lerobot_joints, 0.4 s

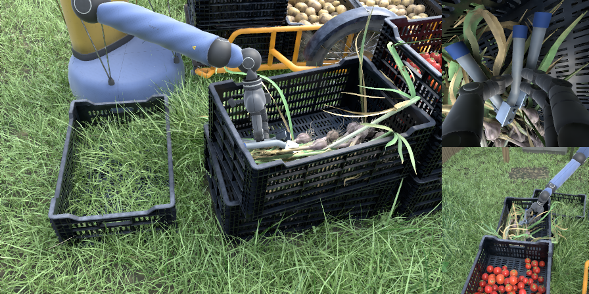R joints 23 13 -31 67 -6 -66 -88, 895 -205 326, 38 -18 -91, -46 82 -35, 14, tips 0 -17 175, 15 20 177, -15 19 178. Torso joints 563. Camera 1357 -1058 1251, -42 57 -71, 79 61 2
{"j1.pos": 23.3, "j2.pos": 13.0, "j3.pos": -30.7, "j4.pos": 67.1, "j5.pos": -5.5, "j6.pos": -65.7, "j7.pos": -88.4, "grip.pos": 9, "thumb_x.pos": 0.0, "thumb_y.pos": -16.8, "thumb_z.pos": 175.1, "index_x.pos": 15.2, "index_y.pos": 19.6, "index_z.pos": 177.1, "middle_x.pos": -15.2, "middle_y.pos": 19.5, "middle_z.pos": 177.7, "t1.pos": 563.5}

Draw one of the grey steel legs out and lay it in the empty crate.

{"j1.pos": 22.6, "j2.pos": 13.5, "j3.pos": -30.1, "j4.pos": 70.1, "j5.pos": -6.2, "j6.pos": -67.8, "j7.pos": -88.1, "grip.pos": 0, "thumb_x.pos": 0.0, "thumb_y.pos": 4.3, "thumb_z.pos": 165.5, "index_x.pos": 15.2, "index_y.pos": 2.6, "index_z.pos": 171.1, "middle_x.pos": -15.2, "middle_y.pos": 0.2, "middle_z.pos": 170.1, "t1.pos": 563.6}
